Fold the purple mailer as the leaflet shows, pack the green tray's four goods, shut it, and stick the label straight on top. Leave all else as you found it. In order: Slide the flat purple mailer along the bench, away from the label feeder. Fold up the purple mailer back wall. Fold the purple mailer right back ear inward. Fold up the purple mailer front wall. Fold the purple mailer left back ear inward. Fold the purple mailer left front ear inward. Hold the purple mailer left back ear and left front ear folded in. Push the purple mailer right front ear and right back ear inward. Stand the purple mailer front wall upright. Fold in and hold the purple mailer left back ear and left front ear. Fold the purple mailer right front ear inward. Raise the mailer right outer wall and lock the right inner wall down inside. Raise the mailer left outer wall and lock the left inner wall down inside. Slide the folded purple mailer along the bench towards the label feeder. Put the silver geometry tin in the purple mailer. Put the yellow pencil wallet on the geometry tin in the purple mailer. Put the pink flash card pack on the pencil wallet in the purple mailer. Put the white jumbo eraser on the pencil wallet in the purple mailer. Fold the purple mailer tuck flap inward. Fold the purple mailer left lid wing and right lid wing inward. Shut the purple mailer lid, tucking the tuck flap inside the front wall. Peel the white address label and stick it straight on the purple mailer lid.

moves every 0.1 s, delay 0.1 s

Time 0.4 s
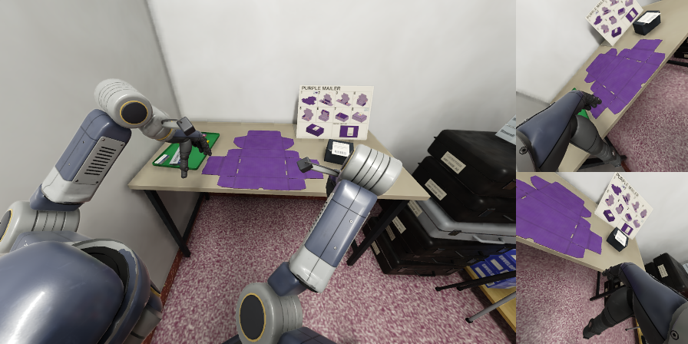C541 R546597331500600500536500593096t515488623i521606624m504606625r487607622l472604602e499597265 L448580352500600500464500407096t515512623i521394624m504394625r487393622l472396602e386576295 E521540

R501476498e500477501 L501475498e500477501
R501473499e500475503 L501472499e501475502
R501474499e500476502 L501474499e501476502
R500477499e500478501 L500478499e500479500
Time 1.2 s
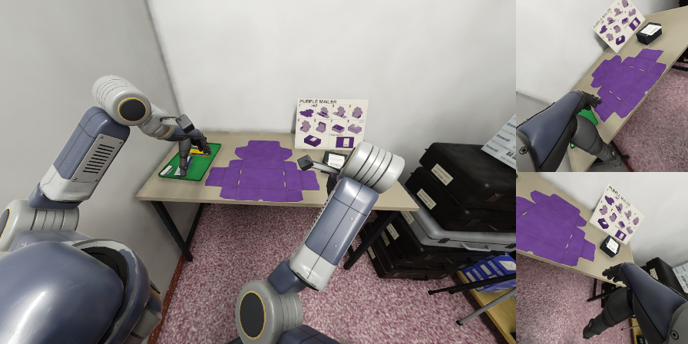C541 R546596331500600500536500593096t515488623i521606624m504606625r487607622l472604602e499596266 L448578352500600500464500407096t515512623i521394624m504394625r487393622l472396602e387575296 E521540

R501481498e500482500 L501481499e500482500
R501480499e500481500 L501481498e500482500
R500480499e500480500 L500480498e500482500
R500480498e500481500 L500479499e500481500
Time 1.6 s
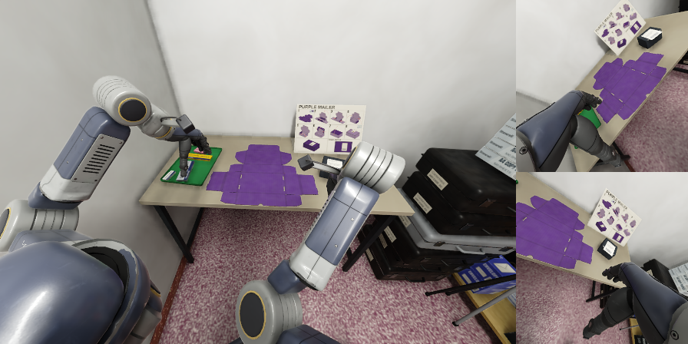C541 R546596331500600500536500593096t515488623i521606624m504606625r487607622l472604602e499596266 L448578352500600500464500407096t515512623i521394624m504394625r487393622l472396602e387575296 E521540

R501483498e500483499 L500482499e500483500
R501488499e501486497 L501488498e500487498
L501495498
hold
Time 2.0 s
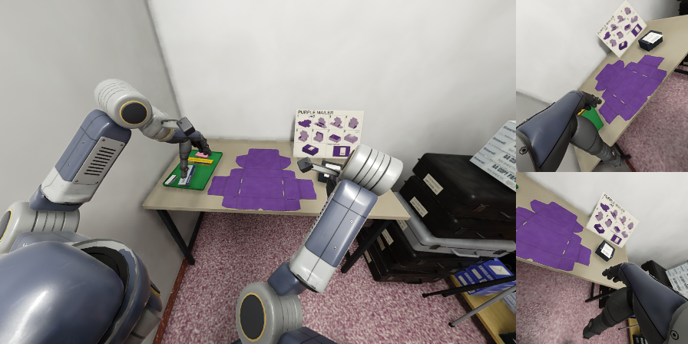C541 R546598331500600500536500593096t515488623i521606624m504606625r487607622l472604602e499598265 L448581353500600500464500407096t515512623i521394624m504394625r487393622l472396602e386577295 E521540

hold
hold
hold
hold
Lt517491502i501493497m500497500
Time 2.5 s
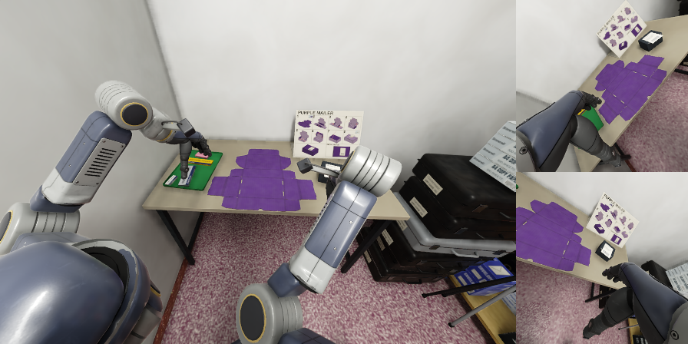C541 R546598331500600500536500593096t515488623i521606624m504606625r487607622l472604602e499598265 L448580353500600500464500407096t515512623i521394624m504394625r487393622l472396602e386577295 E521540

Lt548461497i502480490m500484497r499493498l499498499
Lt558431479i504471482m500471491r498479491l496494496
Lt535413459i505470476m500463482r497474486l492488490
Lt497423456m500472481r496474481l491486488
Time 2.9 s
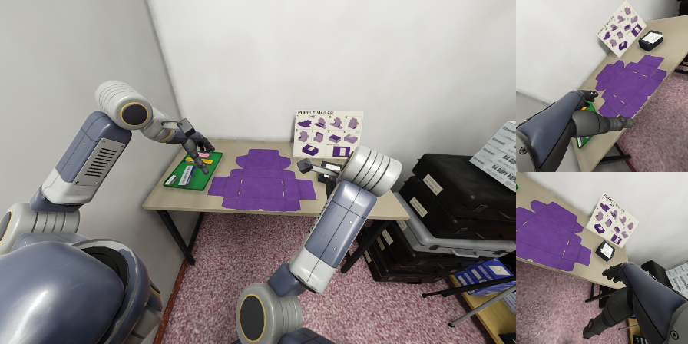C541 R546598331500600500536500593096t515488623i521606624m504606625r487607622l472604602e499598265 L448580353500600500464500407066t578445604i525366607m504363616r486373613l468390599e386577295 E521540

Lt481453472l492487487
Lt482480489m501494493r498491491
Lt489493498r499496496
Lt494496499m500498499
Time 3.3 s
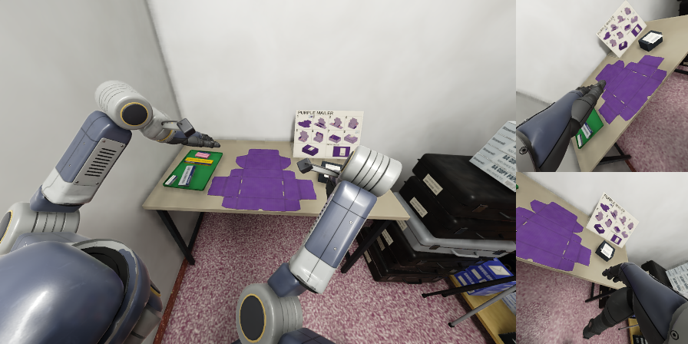C541 R546598331500600500536500593096t515488623i521606624m504606625r487607622l472604602e499598265 L448580353500600500464500407030t559398576i526360601m505347602r482356599l460378586e386577295 E521540

L502498500501500500500r500499499l500499499
L505496503502501499500
L508494508504501498500l500499499e508508510
L512493513505501497500m500500499e514514516
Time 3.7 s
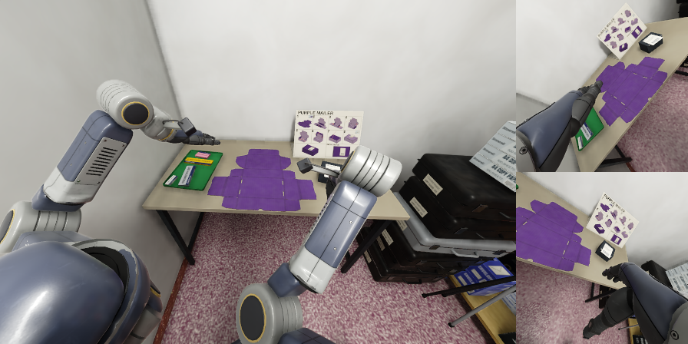C541 R546598331500600500536500593096t515488623i521606624m504606625r487607622l472604602e499598266 L450579355502600503463503407028t555396575i526360601m504346602r482356598l460377585e388578297 E521540

L516492518506502495500e519517519
L520491521507502494500m500500499e523520521
L523492523508501494500e528522523
L525493525507501493500m500500501e533524523
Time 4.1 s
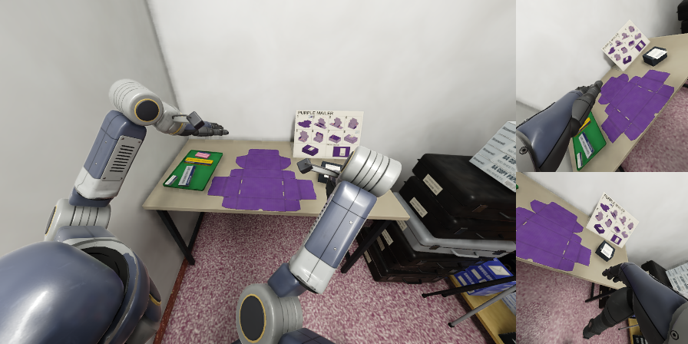C541 R546598331500600500536500593096t515488623i521606624m504606625r487607622l472604602e499598265 L458576365510599513462515409028t555396575i526360601m504347601r482355598l460376585e398586306 E521540

L527496526506501492500e537526521
L528502526505499492500i500497496e543529519
L530509526503498493500e547531515
L532516524501498494500m500500499e551530510
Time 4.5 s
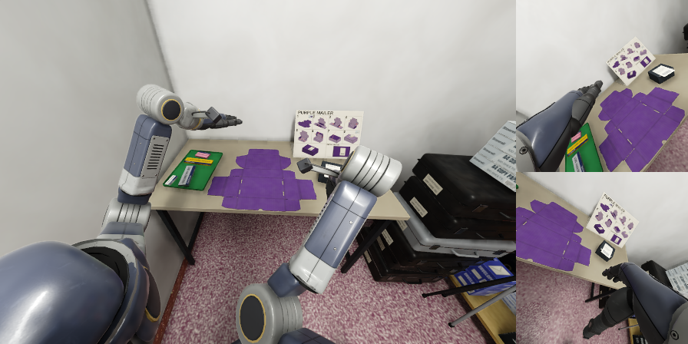C541 R546598331500600500536500593096t515488623i521606624m504606625r487607622l472604602e499598265 L470576377522596519465526410028t555396575i526360601m504346602r482355598l460376585e416598315 E521540

L533525521499498496500e552530504
L533534517497498498500m500500499e552530498
L533542512495498500500e550529492
L533549506494498502500e547527487
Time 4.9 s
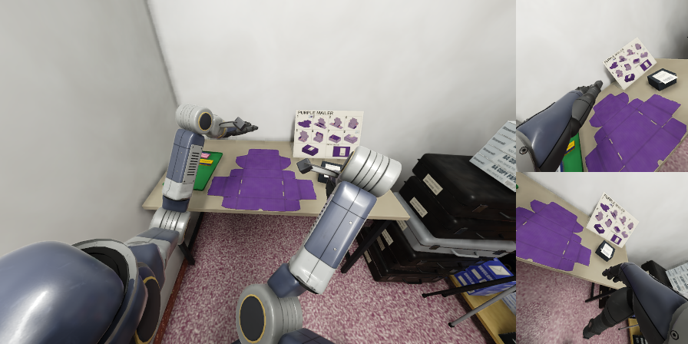C541 R546598331500600500536500593096t515488623i521606624m504606625r487607622l472604602e499598265 L484591385525596515468522408028t555396575i526360601m504347601r482355598l460376585e438610315 E521540

L532554500493499505500e543525482
L529557494492500507500e538522479
L526557489492500508500e533519477
L522555485493501509500e528517477
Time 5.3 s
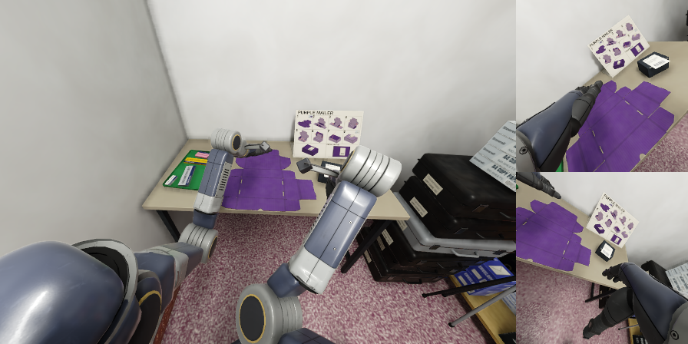C541 R546598331500600500536500593096t515488623i521606624m504606625r487607622l472604602e499598265 L497616383516599503468508406028t555396575i526360601m504347601r482355598l460376585e455620306 E521540

L518550483493502510500e522514478
L513545482494502510500e517511480
L510538483495501509500e513509482
L507531485496502507500e510507485
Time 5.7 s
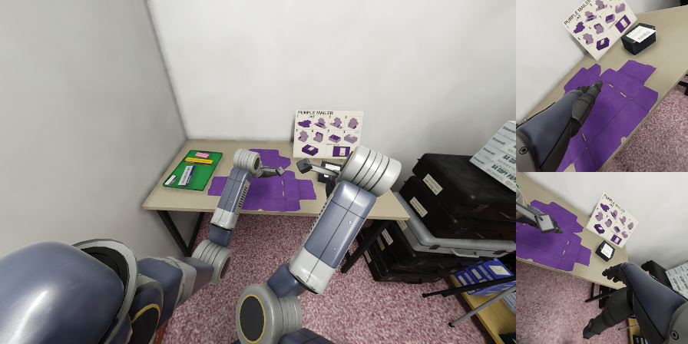C541 R546598331500600500536500593096t515488623i521606624m504606625r487607622l472604602e499598265 L502637376502600493465494406028t555396575i526360601m504347601r482355598l460376585e463626297 E521540

L505521488498502505500e506505489
L502512492499501503500e503503494
L501505496
L500500498500500501500
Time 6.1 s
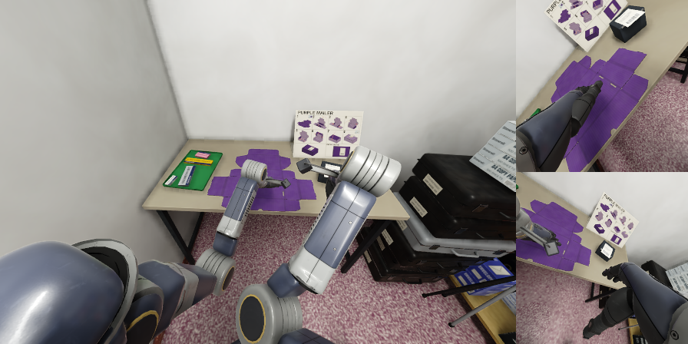C541 R546598331500600500536500593096t515488623i521606624m504606625r487607622l472604602e499598265 L503643373497599490464490407028t555396575i526360601m504347601r482355598l460376585e465627293 E521540

L500499499
hold
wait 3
L501498498
hold
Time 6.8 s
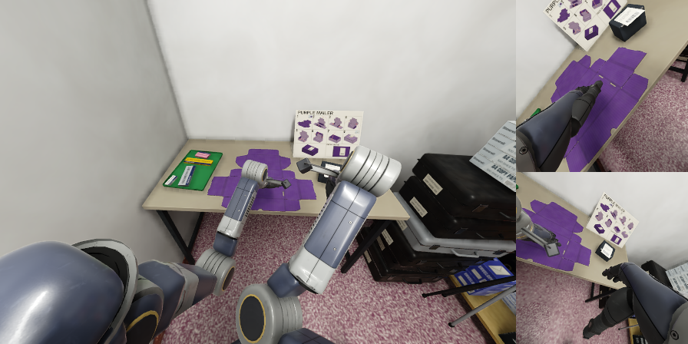C541 R546598331500600500536500593096t515488623i521606624m504606625r487607622l472604602e499598265 L503643373496599490464490407028t555396575i526360601m504347601r482355598l460376585e465627293 E521540

L501498498
hold
hold
Rt502501500i500501500
Rt524515503i501509496m500505499r500501500
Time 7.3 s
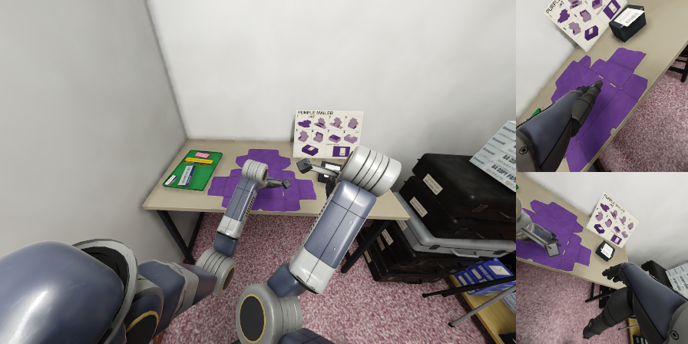C541 R546598331500600500536500593096t516488623i521606624m504606625r487607622l472604602e499598265 L503643372496599490464490407028t555396575i526360601m504347601r482355598l460376585e465627293 E521540

Rt552545494i502520490m500517497r499510496l499503498
Rt556573475i505535476m500530490r498521491l496505496
Rt527587457i505531475m500536481r496525487l491512490
Rt491571459i503516484m501527482r496524482l489518483
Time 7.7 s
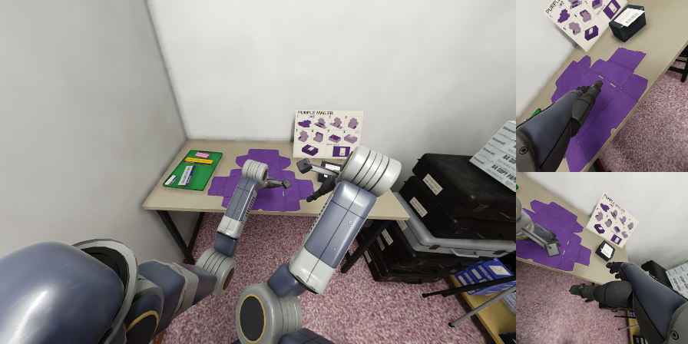C541 R546598331500600500536500593062t580561600i526638603m504638615r485628613l468608600e499598265 L503643372496599490464490407028t555396575i526360601m504347601r482355598l460376585e465627293 E521540

Ri501505494
Rm500506494r499509491l496507492
Rt492506497l499503496
Rt494503499r500503498
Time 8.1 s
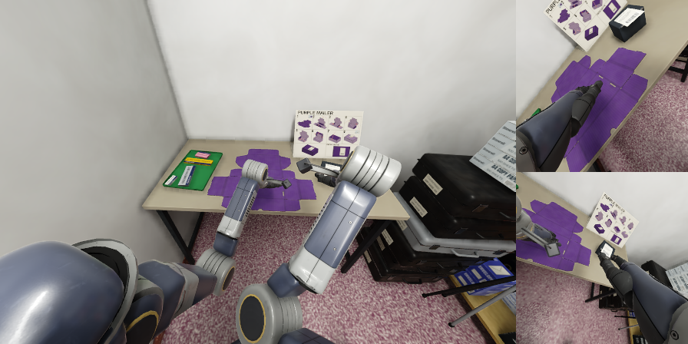C541 R546598331500600500536500593032t560601576i527643597m504653602r483644599l460621588e499598265 L503643372496599490464490407028t555396575i526360601m504347601r482355598l460376585e465627293 E521540

R502499500501500500500
R506498504502500499500t498501499e507503505
R511497508503500498500t500501499r500501498e514507509
R516496512504501497500e520510511 L500499499
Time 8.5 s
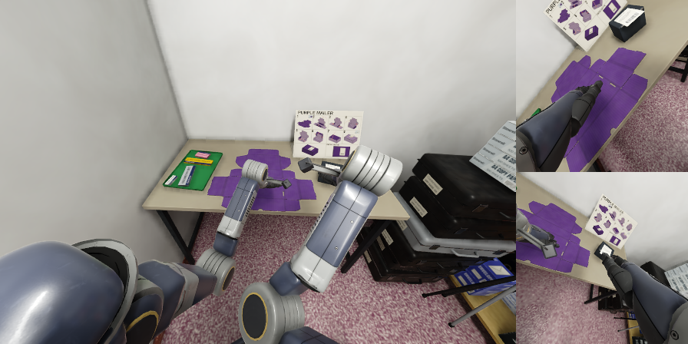C541 R548597333502600502536497593030t556603575i527643597m504654602r483645598l461621587e502599267 L503643372496599490464490407028t555396575i526360601m504347601r482355598l460376585e465627293 E521540

R521496515505501496500e525512512
R524498517505500495500r500501498e531515513
R527501518504500495500e536517512
R529506517503500495500e541518510
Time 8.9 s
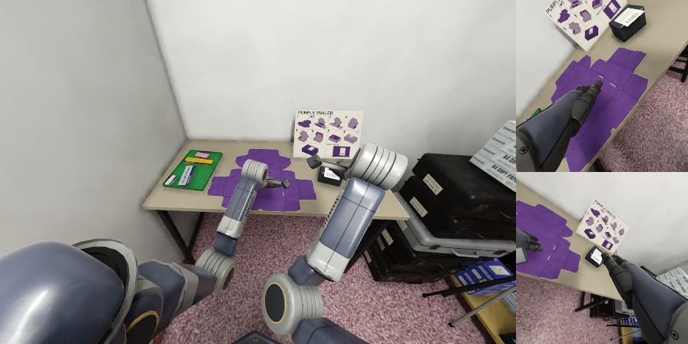C541 R558596341509599508536489593030t556604575i527643597m504654602r483643601l461621587e515605272 L503643372496599490464490407028t555396575i526360601m504347601r482355598l460376585e465627293 E521540

R531511516502499496500e544520506
R532517513501499497500e546520502
R533524510499499498500e547520497
R532531506497499499500e546520492
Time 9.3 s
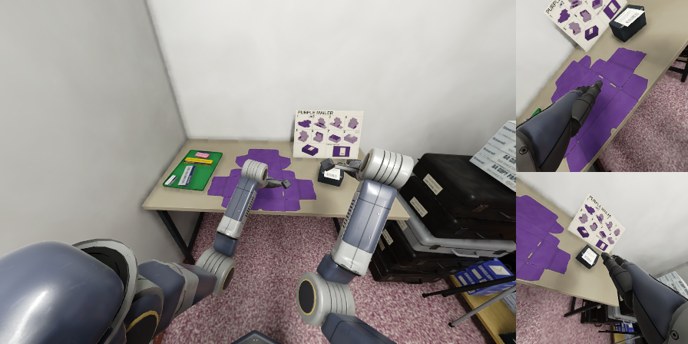C541 R572604347514599509534487593030t556604575i527643597m504654602r483642601l461621587e534614273 L503643372496599490464490407028t555396575i526360601m504347601r482355598l460376585e465627293 E521540

R531536501496499501500e543519487
R529540496495499503500e539517484
R526543492495500505500e535515481
R523543489494501506500e530514480
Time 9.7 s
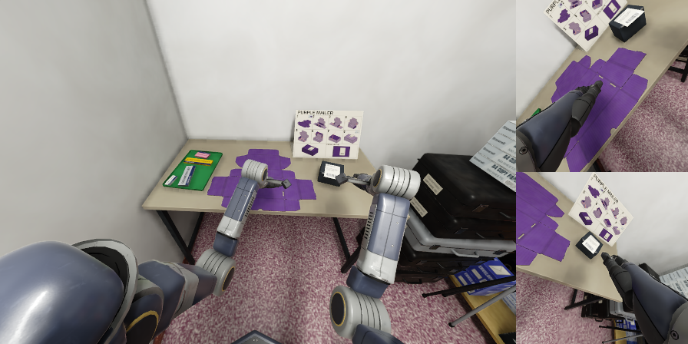C541 R585622347510599501533496594030t556604575i527643597m504654602r483642601l461621587e551622266 L503643372496599490464490407028t555396575i526360601m504347601r482355598l460376585e464627293 E521540

R519541486494501506500e525512481
R515536485495501507500e520510482
R511531486496502507500e515507484
R507524488497502505500r499503497e511505487
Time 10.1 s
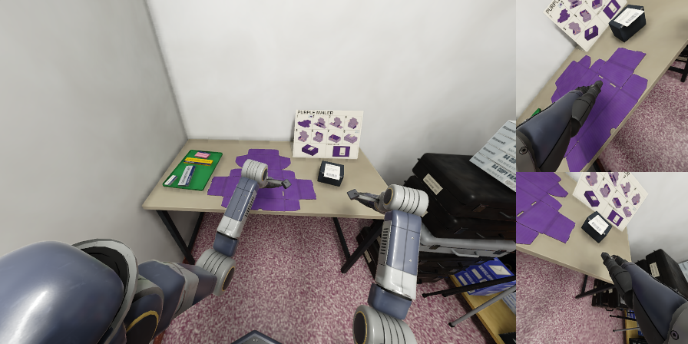C541 R591638341500600493535507593030t556604575i527643597m504654602r483642601l461621587e560626258 L503643372496599490464490407028t555396575i526360601m504347601r482355598l460376585e464627293 E521540

R504517491498501503500e507504491
R502509494499501502500r500503496e504502496
Rr500502497
Rr500500499
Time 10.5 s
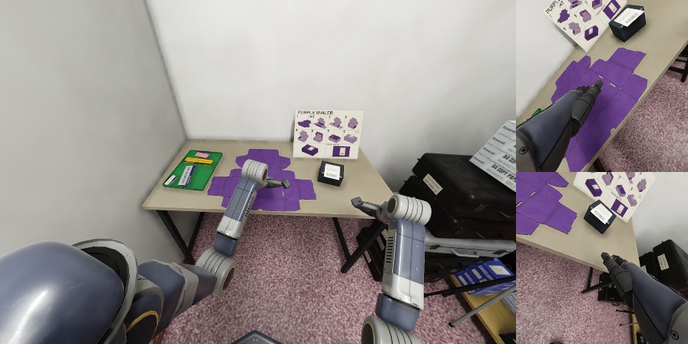C541 R592643338496599490536510593030t556604575i527643597m504654602r482646597l461621587e562627255 L503643372496599490464490407028t555396575i526360601m504347601r482355598l460376585e464627293 E521540

R500499499r500499501
hold
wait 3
R499498498
hold
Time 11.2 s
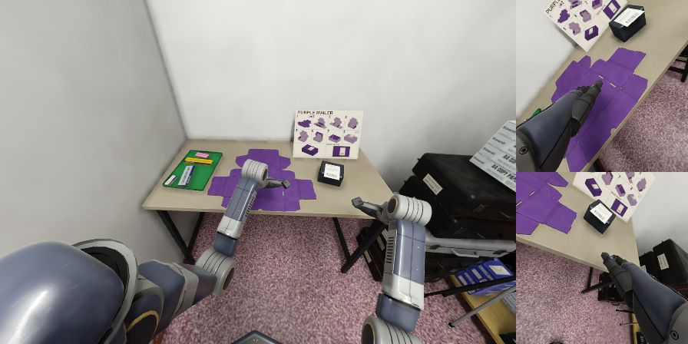C541 R592643338496599490536510593030t556604575i527643597m504654602r482645598l461622587e562627255 L503643372496599490464490407028t555396575i526360601m504347601r482355598l460376585e464627293 E521540

hold
hold
B503501503
B511503512
B522507524
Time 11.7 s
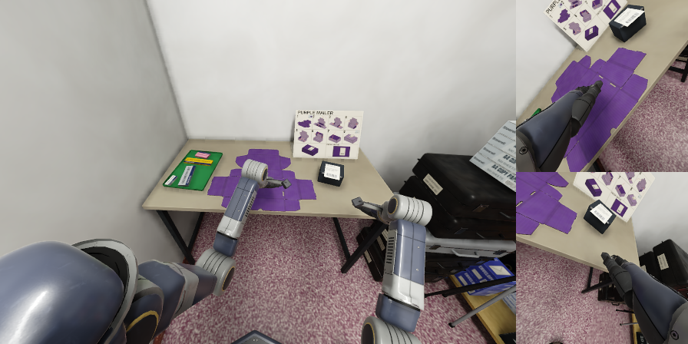C541 R592643338496599491536510593030t556604575i527643597m504654602r482645598l461622587e562627258 L503643373496599491464490407028t555396575i526360601m504347601r482355598l460376585e464627295 E521540

B532511536
B541514545
B546516551
B548517554
